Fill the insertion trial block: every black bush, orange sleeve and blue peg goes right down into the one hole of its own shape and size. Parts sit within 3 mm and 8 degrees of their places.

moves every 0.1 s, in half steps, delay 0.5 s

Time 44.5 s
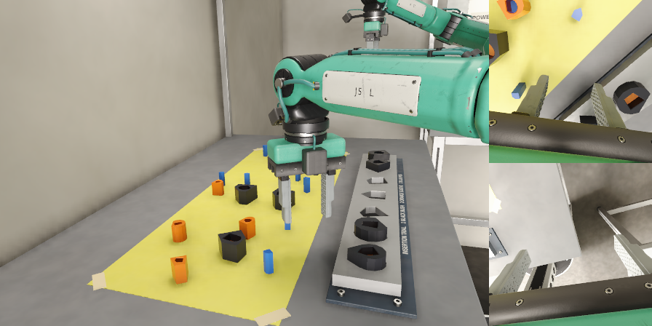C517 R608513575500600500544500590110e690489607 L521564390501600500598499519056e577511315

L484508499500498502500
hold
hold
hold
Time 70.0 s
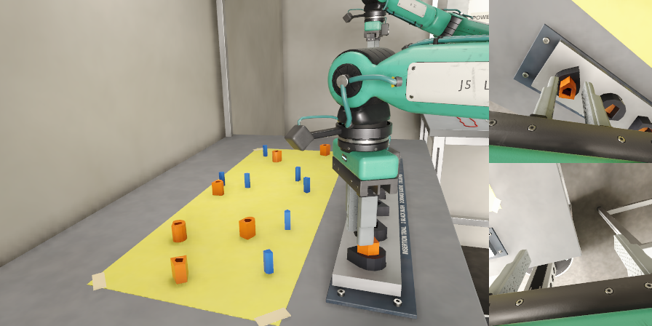C517 R609513575500600500544500590110e690489607 L534561370501600500494500600031e601507302

L379508507500490502500e417506563
L383510506498490502500
L387510505498492502500
L410516505498494502500
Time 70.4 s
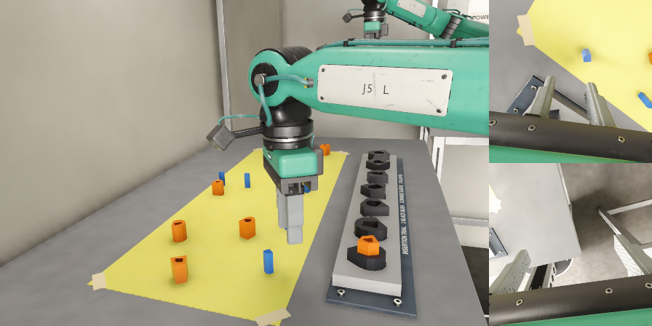C517 R608513575500600500544500590110e690489607 L509561371502600500487501599039e583510311

L436520503499494504500
L464518500
L486510498
hold
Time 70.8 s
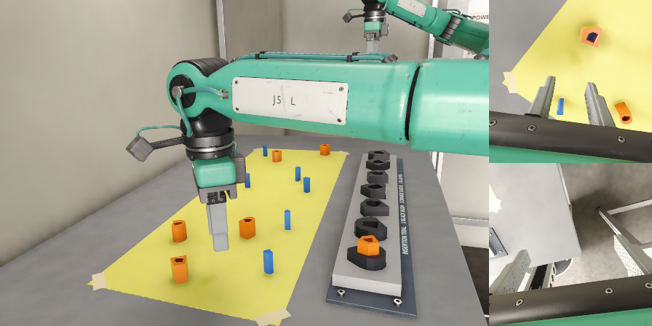C517 R608513575500600500544500590110e690489607 L487563373502600500480500598039e566512324

L502498500
L502498500500500500500
L502498500
hold
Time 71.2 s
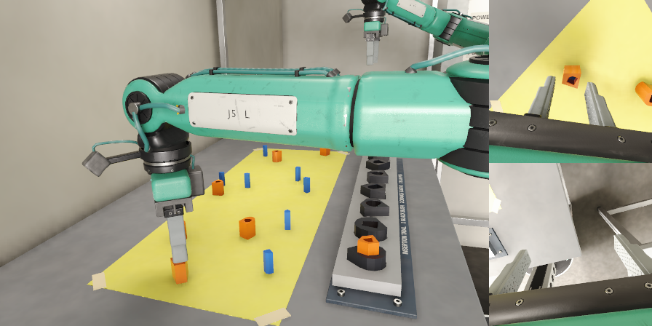C517 R608513575500600500544500590110e690489607 L471567374501600500477501597039e556514335

hold
hold
L504496501
hold
hold
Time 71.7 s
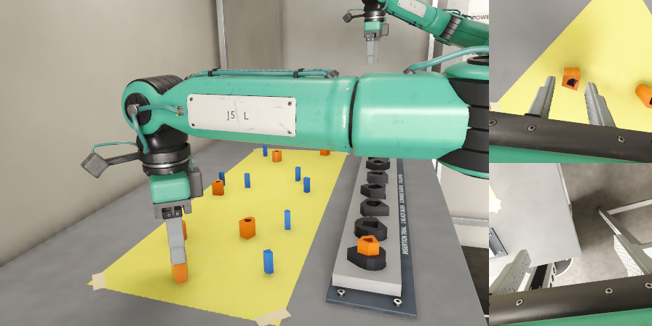C517 R608513575500600500544500590110e690489607 L471568374501600500477501597039e556514335

L502496500
hold
L502500500
L502512500
L502524500
L500526502
L502520502
L502512500
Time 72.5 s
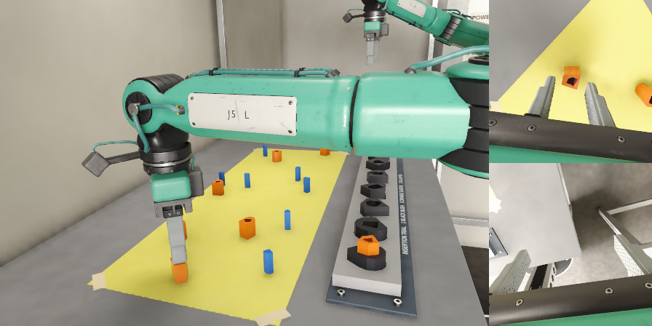C517 R608513575500600500544500590110e690489607 L471567374501600500477501597039e556514335

L502506500500500500461
hold
hold
hold
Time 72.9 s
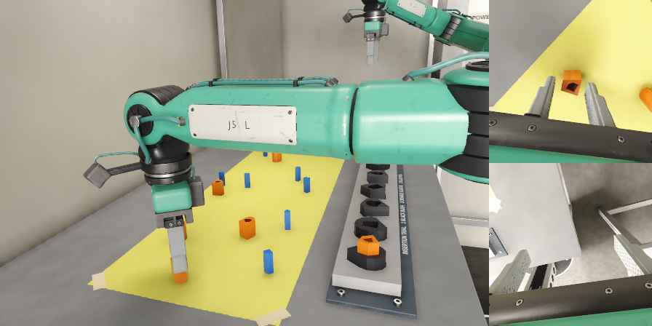C517 R608513575500600500544500590110e690489607 L471572374501600500477501597039e556515335

L504494499500502500500
L514474502500510500500
L531452505500522502500
L563446513500548502500e528476463
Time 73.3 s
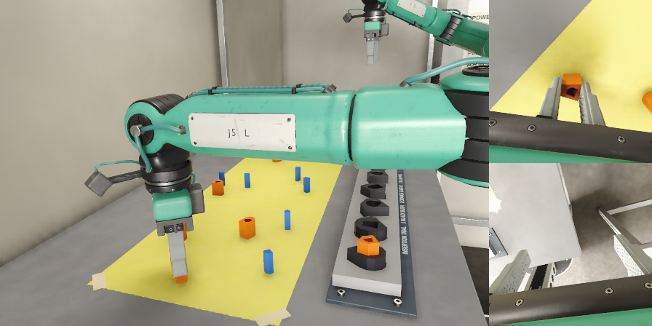C517 R608513575500600500544500590110e690489607 L471574374501600500477501597022e556516335

L595454520500574500500
L610466524500588498500
L614474523500592498500
L616480525500594498500
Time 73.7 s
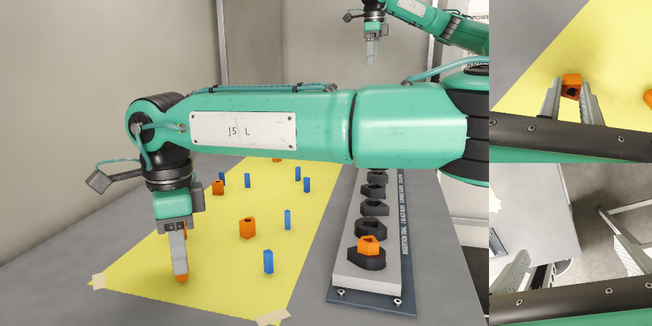C517 R608513575500600500544500590110e690489607 L471573374501600500478501598022e557515335

L616482527500594498500
L616482525500594498500
L616484525500594498500
L616486525500594498500
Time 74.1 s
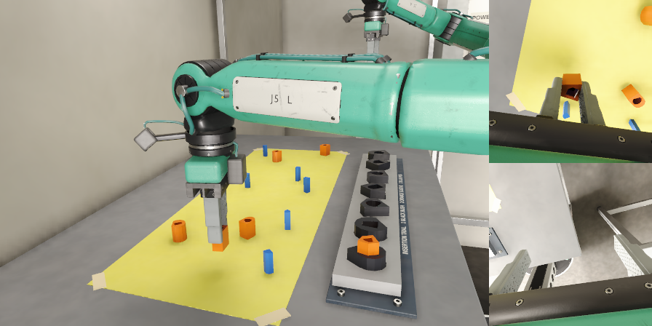C517 R609513575500600500544500590110e690489607 L486563377500600499519501598022e566511324

L616488525500594498500
L612496523500590498500
L601504523500582498500
L574520516500560498500
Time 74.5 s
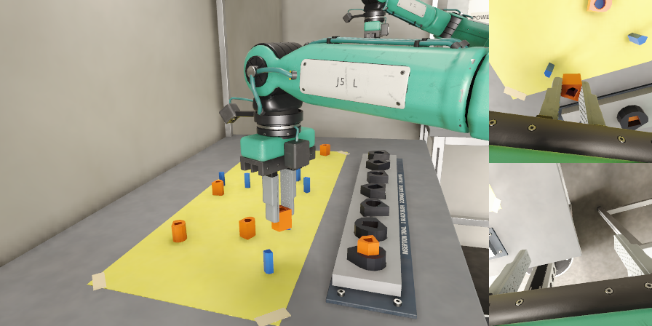C517 R608513575500600500544500590110e690489607 L510559382499600499577501564022e577510315

L546530508502536498500
L521524504502518498500
hold
hold
